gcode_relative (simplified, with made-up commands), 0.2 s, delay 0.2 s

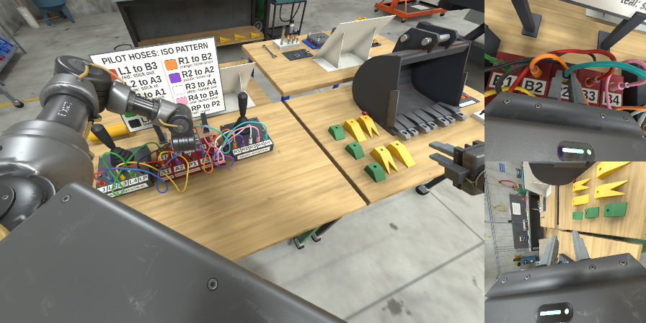R 632 -304 306, 83 35 -44, -19 -56 -81, 27. L 524 491 77, 46 48 -75, 71 -71 -2, 13. Base. Head 25 53. Camera 114 29 695, 55 26 -80, 42 -91 0

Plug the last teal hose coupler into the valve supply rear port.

T2 G91 G1 X-0.1 Y-0.2 Z-1.3 A-0.3 B0.1 C0.0 S0.5
